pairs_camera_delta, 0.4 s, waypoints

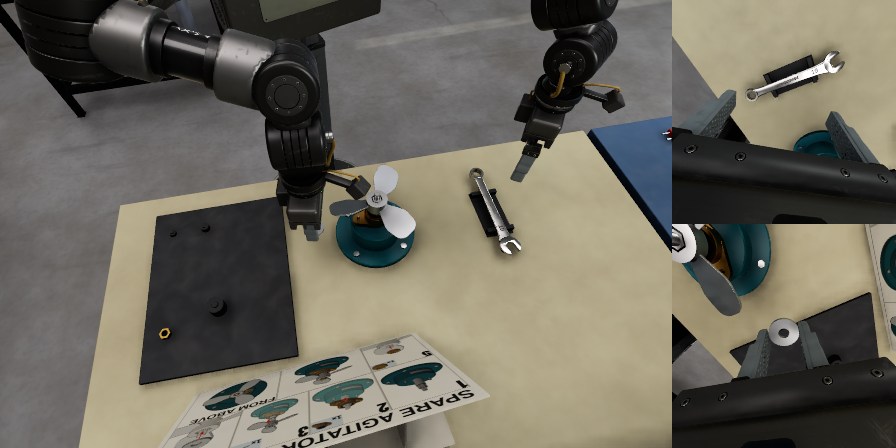R -40 1 671, 5 53 85, -5 85 -53, 34. L 358 -135 715, 6 52 85, -44 78 -45, 110. Camera 732, -5 -53 -85

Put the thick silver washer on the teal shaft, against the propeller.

R: position x=+86 y=-57 z=+22 rotation rx=+0.3 ry=-0.8 rz=-1.5 grip=-5
